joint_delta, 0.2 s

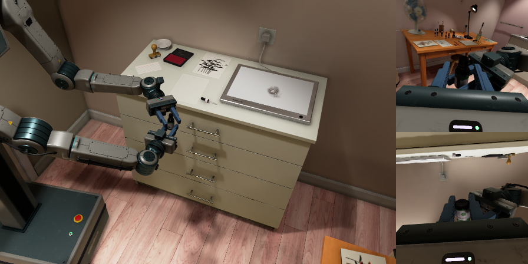R joints 41 -14 29 82 -67 -111, 710 143 973, 17 98 -8, -98 17 -3, 24. L joints 18 6 73 88 -53 102, 713 136 1004, 63 -77 -9, -76 -64 11, 45. Torso joints 915. Camera 968 -726 1865, -12 69 -71, 98 19 2

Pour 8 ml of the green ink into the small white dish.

R500500500500500500476 L500500500500500500460
